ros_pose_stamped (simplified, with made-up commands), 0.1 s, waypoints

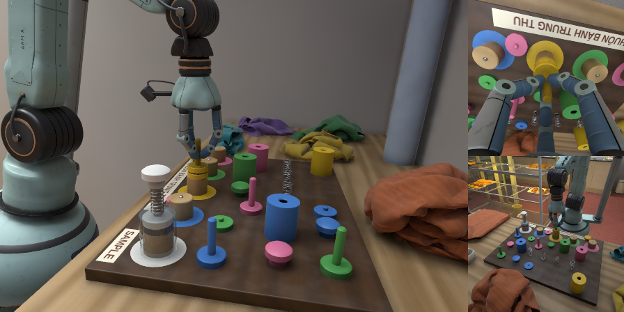R 313 -86 109, 3 3 -100, 50 87 4, 5, tips 0 -10 145, 10 5 146, -9 5 146. Base. Camera 368 -687 297, 3 95 -31, 100 -2 4
pose: {position: {x: 0.3132, y: -0.0859, z: 0.1090}, orientation: {x: 0.257, y: 0.966, z: 0.020, w: 0.012}}
gripper: {position: 0.0047}
thumb: {thumb_x: 0.0000, thumb_y: -0.0095, thumb_z: 0.1453}
index: {index_x: 0.0096, index_y: 0.0053, index_z: 0.1461}
middle: {middle_x: -0.0094, middle_y: 0.0050, middle_z: 0.1463}
base: {forward: 0.0000, left: 0.0000, turn_left: 0.000}

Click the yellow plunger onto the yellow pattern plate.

pose: {position: {x: 0.3132, y: -0.0859, z: 0.1030}, orientation: {x: 0.257, y: 0.966, z: 0.009, w: 0.004}}
gripper: {position: 0.0309}
thumb: {thumb_x: 0.0000, thumb_y: 0.0162, thumb_z: 0.1273}
index: {index_x: -0.0238, index_y: -0.0134, index_z: 0.1159}
middle: {middle_x: 0.0240, middle_y: -0.0137, middle_z: 0.1151}
base: {forward: -0.0003, left: 0.0002, turn_left: 0.000}
